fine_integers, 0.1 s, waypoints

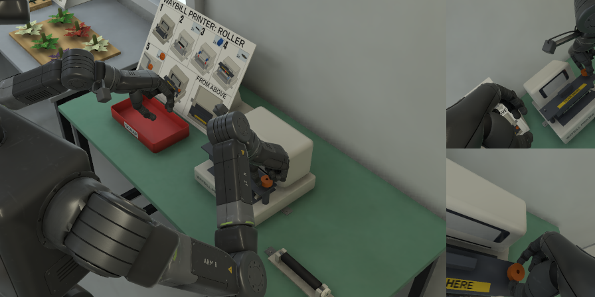R 514 -185 126, 1 1 -100, 83 -56 0, 15, tips 15 26 125, 15 68 126, 6 43 74, -10 40 66, -22 39 60. L 461 89 241, 25 -24 -94, -83 44 -34, 28, tips 15 -25 124, 23 -68 125, 7 -68 125, -10 -40 66, -21 -39 60. Base. Camera -303 -647 1052, 61 44 -66, 58 -81 -1
51432,-18522,12552,-27695,-14706,-204,1476,1463,2569,12454,1517,6770,12588,622,4321,7399,-1025,3978,6561,-2175,3889,5982,46103,8882,24136,-15252,25846,-5245,2758,1509,-2542,12392,2336,-6781,12495,676,-6820,12493,-987,-3987,6629,-2140,-3924,5960,0,0,0

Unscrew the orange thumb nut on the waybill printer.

51436,-18467,12462,-28271,-13739,85,1299,1503,2557,12345,1508,6598,12580,616,4334,7384,-1034,3989,6571,-2156,3884,5991,46118,8912,24135,-15276,25825,-5226,2704,1521,-2508,12399,2335,-6794,12495,679,-6828,12491,-995,-4003,6537,-2091,-3915,5901,33,19,6
